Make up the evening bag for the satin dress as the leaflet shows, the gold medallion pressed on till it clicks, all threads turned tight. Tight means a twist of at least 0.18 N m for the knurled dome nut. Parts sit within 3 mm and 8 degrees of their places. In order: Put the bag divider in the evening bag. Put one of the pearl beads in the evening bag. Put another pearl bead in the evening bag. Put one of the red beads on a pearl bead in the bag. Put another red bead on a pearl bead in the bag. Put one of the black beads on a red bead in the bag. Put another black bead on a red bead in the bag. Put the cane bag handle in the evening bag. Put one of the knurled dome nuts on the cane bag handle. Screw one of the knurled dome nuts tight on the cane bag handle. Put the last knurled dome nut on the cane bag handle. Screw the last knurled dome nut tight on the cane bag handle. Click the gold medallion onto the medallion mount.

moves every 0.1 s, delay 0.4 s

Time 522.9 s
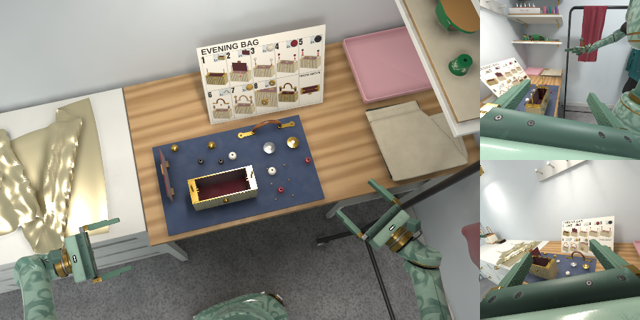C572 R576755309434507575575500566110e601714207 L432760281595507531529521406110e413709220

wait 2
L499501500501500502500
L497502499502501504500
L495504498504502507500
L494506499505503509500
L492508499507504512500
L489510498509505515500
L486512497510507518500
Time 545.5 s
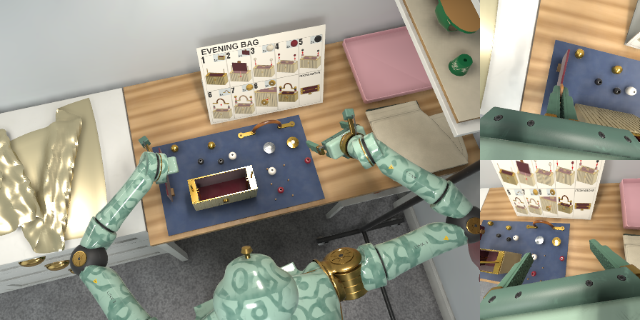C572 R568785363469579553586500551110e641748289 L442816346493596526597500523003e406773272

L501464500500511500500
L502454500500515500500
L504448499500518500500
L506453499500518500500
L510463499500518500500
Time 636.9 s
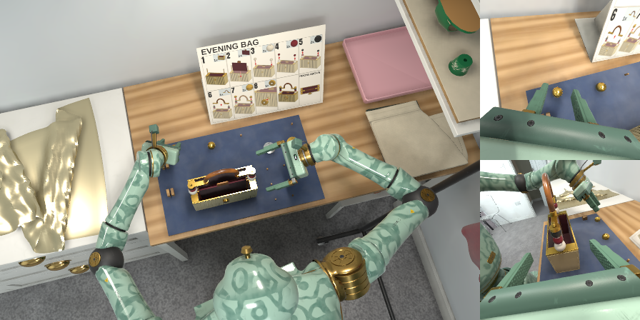C572 R521808340410538478476500597110e629780310 L447825373515579559597499477045e413790272

hold
hold
hold
hold
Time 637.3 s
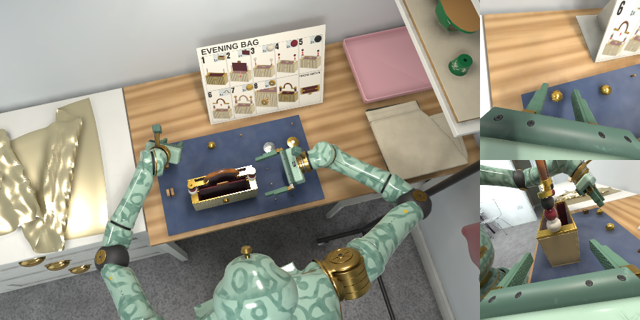C572 R521821340408532477476500597110e627787309 L447829374515579560597499477045e416792273

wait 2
R492502497 L500506499500500500496
R483506495501500501500 L500513499
R472510492 L499519499500501500500
R467511492 L499518499
R470509492 L500515499
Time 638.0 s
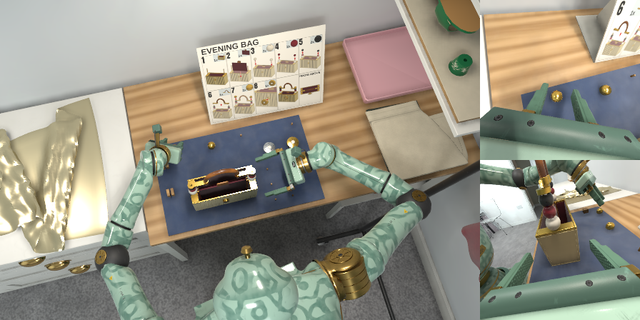C572 R521822340408533477476500597110e627787309 L447829374515579560597499477045e416792273

R479506495 L501510499
R490503497
L500501499
R500500499
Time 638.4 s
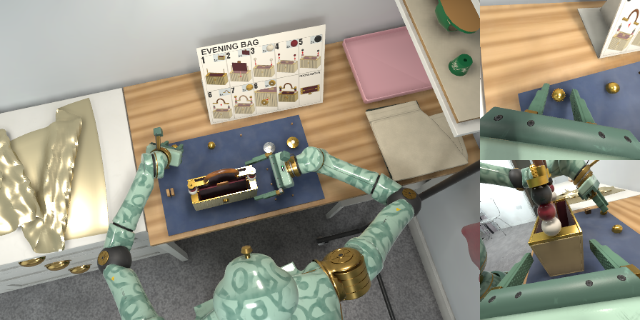C572 R511825338408532477476500597110e621794312 L447836374515579560597499476041e417795272

hold
R500500499500500500461 L500500500500500500460
hold
hold
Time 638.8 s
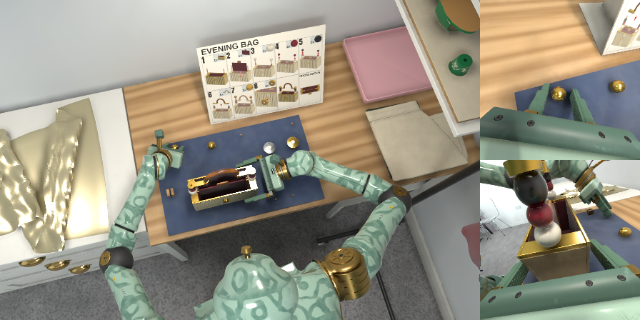C572 R505827336408532478476500597110e618796314 L447839374515579560597500476041e417797272

hold
hold
hold
hold
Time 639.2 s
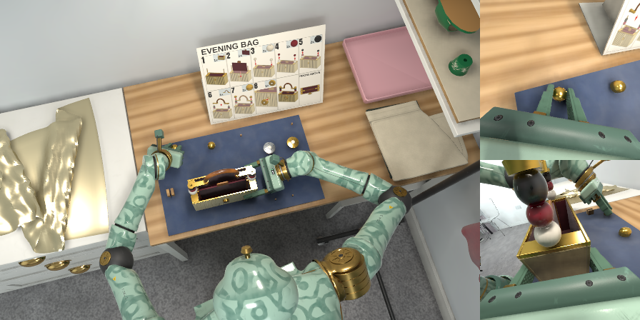C572 R505827336408532478476500597080e618797314 L447839374515579560597499476025e417797272

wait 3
L500490499
L500478499
L500463499
L502454497
L505448491
L509449483500501500500
L515455473
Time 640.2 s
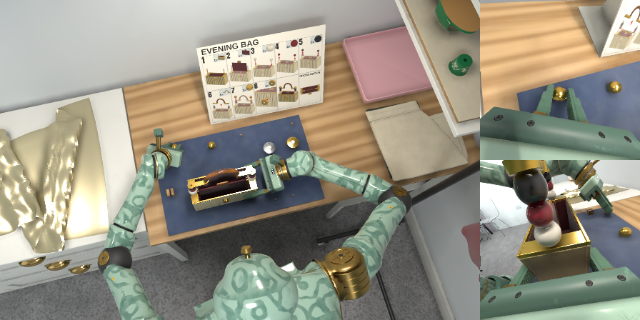C572 R505827336408532478476500597080e618797314 L447835374515579560597500476025e416795272

L519461465499502500500
L522466460
L524469458e489488493
L525470458499501500500
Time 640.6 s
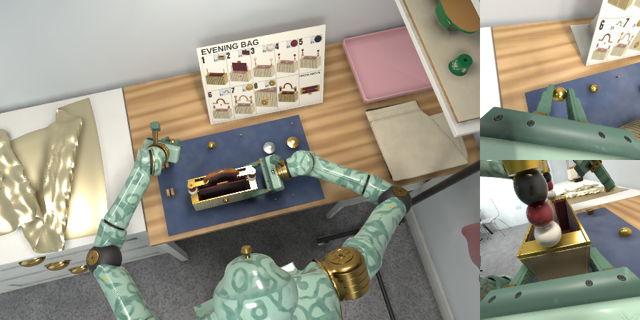C572 R505827336408532478476500597080e618797314 L449815370515579560597500476025e411785273

L524470458499502500500
L523471459
L521475462
L516486472500501500500
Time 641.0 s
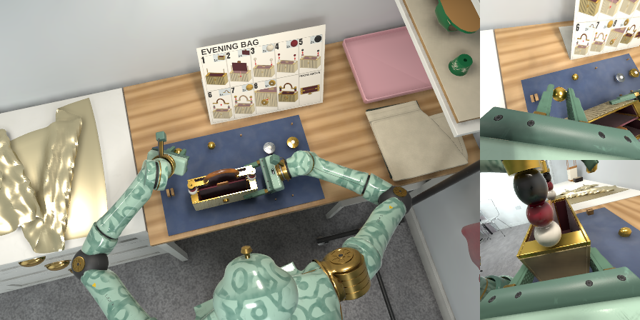C572 R505827336408532478477500597080e618797314 L457801355516579560597500475025e405779269

L510498483
L505503493
L502501497
hold
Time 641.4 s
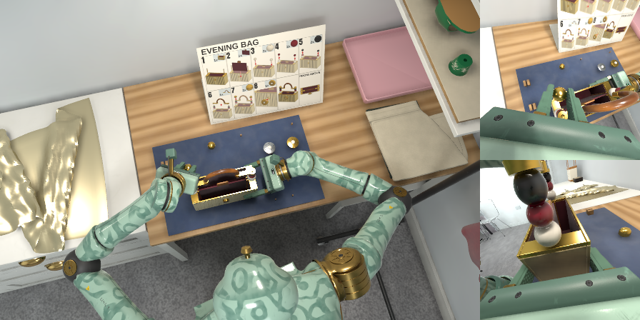C572 R505827336408532478477500597080e618797314 L467789338517579559596500473025e402772268

hold
hold
hold
hold
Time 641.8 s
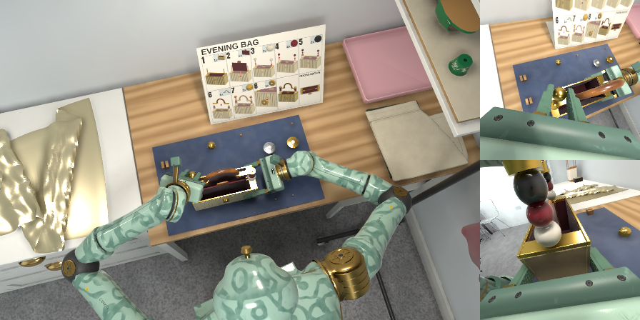C572 R505827336408532478477500597080e618797314 L470789334517579559596500472025e402772268

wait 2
L500500498
L499500496
L498501495
L498501494
L498501494
L498501494
L498501494
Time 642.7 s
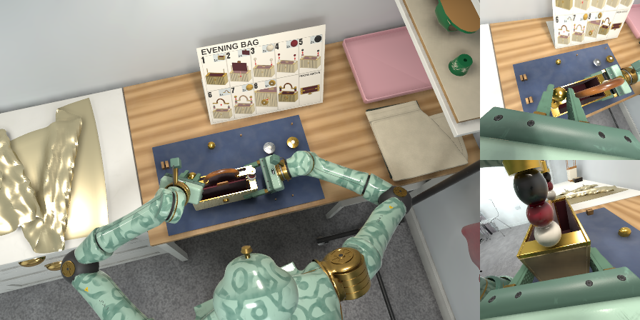C572 R505827336408532478477500597080e618797314 L469789333517579559596500472025e401772267

L498501494
L498502495499500500500
L499503496
L500504498
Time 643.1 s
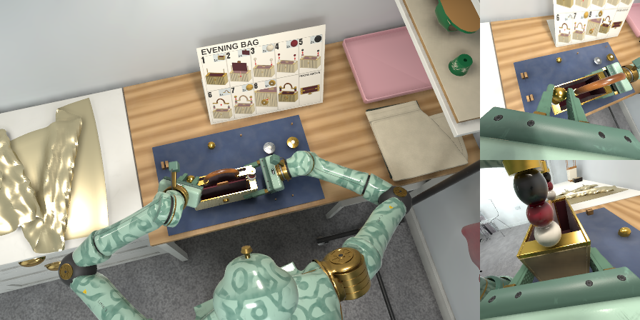C572 R505827336408532478477500597080e618797314 L468790331517579559596500472025e400772266

L500505499
L500505499
L500505499
L501505499
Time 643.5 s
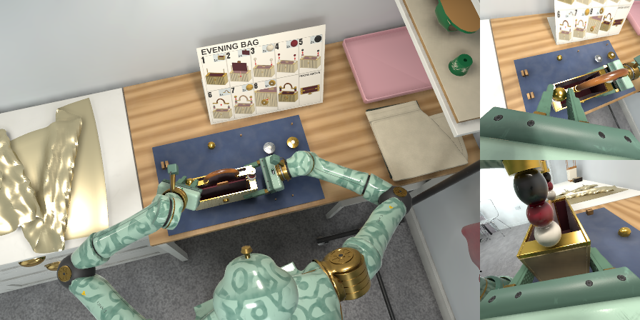C572 R505827336408532478477500597080e618797314 L468791329517579558596499472025e399773264

L501505499
L501507499
R500500500500500500500 L500499499500500500500
hold
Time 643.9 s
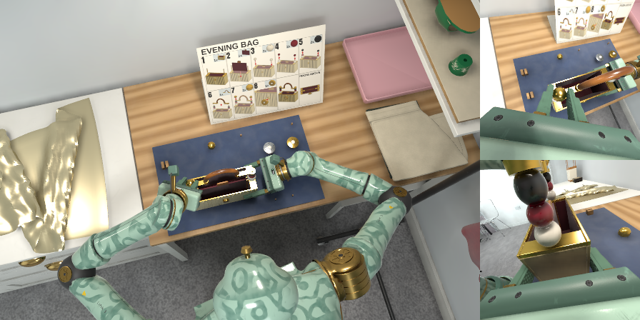C572 R505827336408532478477500597080e618797314 L467793329517579558596499472025e399774264

hold
hold
hold
hold
